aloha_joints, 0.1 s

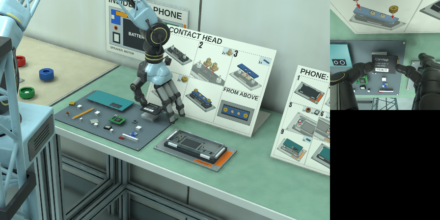R joints -2 53 -32 103 45 37 54, 679 -245 52, 1 0 -100, -35 -94 0, 53, tips 0 -40 163, 30 97 176, 0 37 164, -30 96 176. Torso joints 573. Camera -920 -647 975, 85 19 -49, 24 -97 3
[-0.033, 0.931, -0.557, 1.790, 0.780, 0.647, 0.940, 0.35, 0.000, -0.040, 0.163, 0.030, 0.097, 0.176, 0.000, 0.037, 0.164, -0.030, 0.096, 0.176, 0.573]

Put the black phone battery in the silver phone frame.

[0.023, 0.898, -0.559, 1.827, 0.769, 0.642, 0.876, 0.25, 0.000, -0.034, 0.162, 0.030, 0.097, 0.176, 0.000, 0.029, 0.162, -0.030, 0.095, 0.176, 0.573]
